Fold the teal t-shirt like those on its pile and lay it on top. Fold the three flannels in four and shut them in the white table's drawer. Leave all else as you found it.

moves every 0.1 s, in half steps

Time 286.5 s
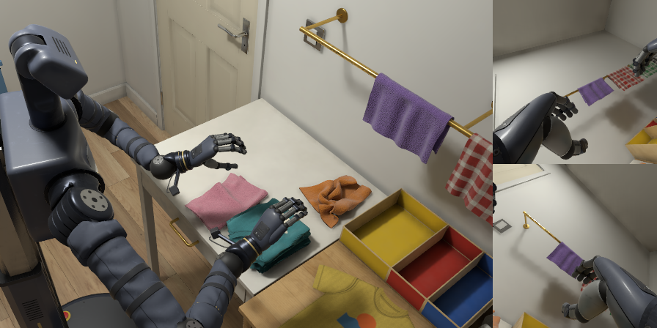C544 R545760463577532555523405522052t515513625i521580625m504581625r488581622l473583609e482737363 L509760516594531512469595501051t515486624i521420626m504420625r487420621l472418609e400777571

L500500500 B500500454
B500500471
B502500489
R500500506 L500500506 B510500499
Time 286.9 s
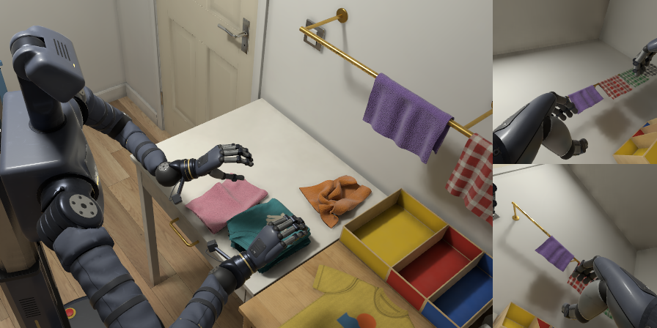C544 R544760451581532549525405520052t515513625i521580625m504581625r488581622l473583609e472737354 L512759506595531506469595503051t515486624i521420626m504420625r487420621l472418609e411777570

B522500502
B536500501
B548500500
B556500500
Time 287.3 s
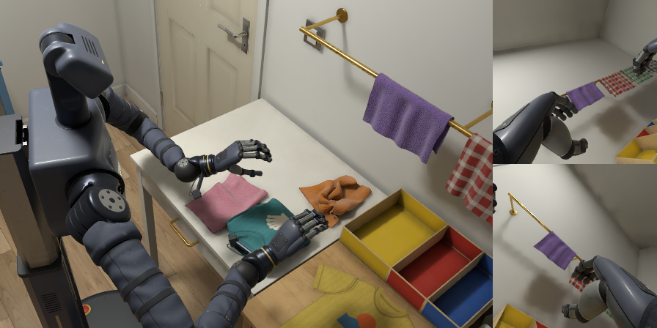C544 R557759456581531549524405520052t515513625i521580625m504581625r488581622l473583609e486737359 L525759511595531506469595503051t515486624i521420626m504420625r487420621l472418609e424776574

B560500500
L500500500 B560500500
B556500500
B549500500
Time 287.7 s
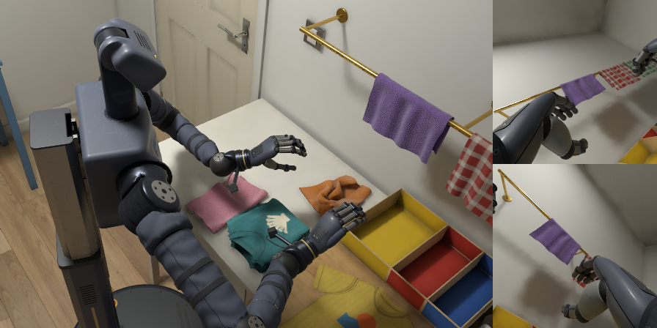C544 R585760465581532549525405521052t515513625i521580625m504581625r488581622l473583609e511737366 L553760520595531506469595503051t515486624i521420626m504420625r487420621l472418609e448776582

B540500500
B527500500
B513500500
hold
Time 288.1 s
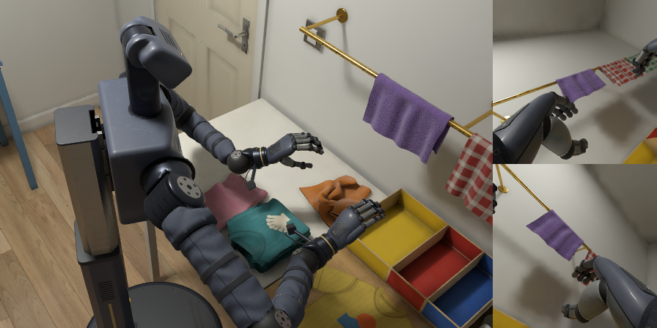C544 R595760468581532549525405521052t515513625i521580625m504581625r488581622l473583609e523737370 L564760523595531506468595503051t515486624i521420626m504420625r487420621l472418609e460776585

hold
hold
hold
hold
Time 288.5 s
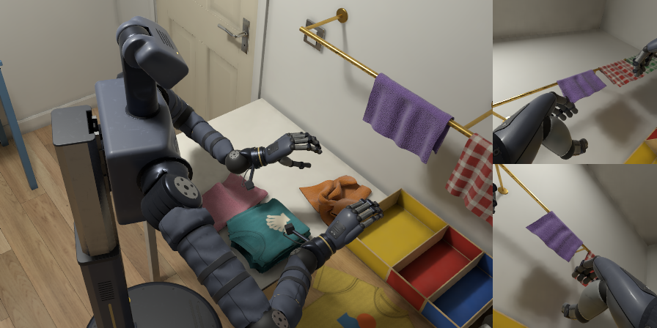C544 R594760468581532549525405520052t515513625i521580625m504581625r488581622l473583609e523737370 L562760523595531506469595503051t515486624i521420626m504420625r487420621l472418609e460776585

hold
hold
E499499
E493485
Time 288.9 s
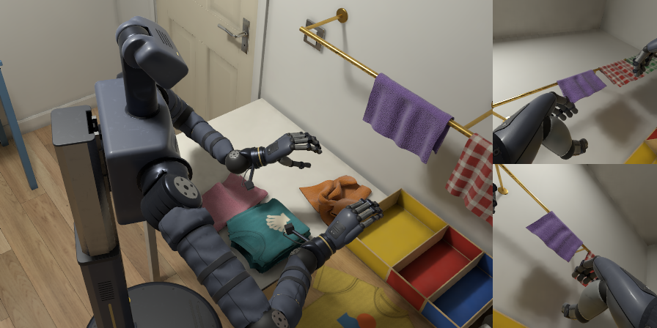C544 R594760468581532549525405520052t515513625i521580625m504581625r488581622l473583609e523737370 L562760523595531506469595503051t515486624i521420626m504420625r487420621l472418609e460776585

E481459
E467430
E459415
E462421
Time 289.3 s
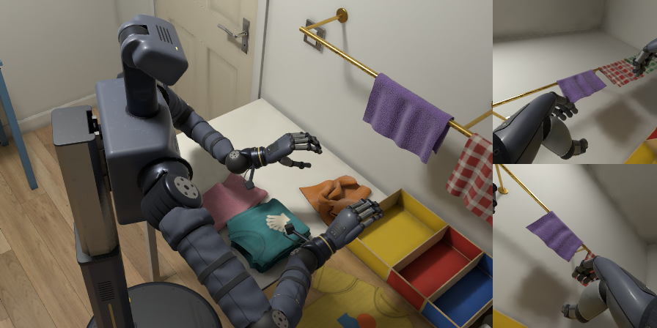C544 R594760468581532549525405520052t515513625i521580625m504581625r488581622l473583609e523737370 L562760523595531506469595503051t515486624i521420626m504420625r487420621l472418609e460776585

E475447
hold
hold
hold
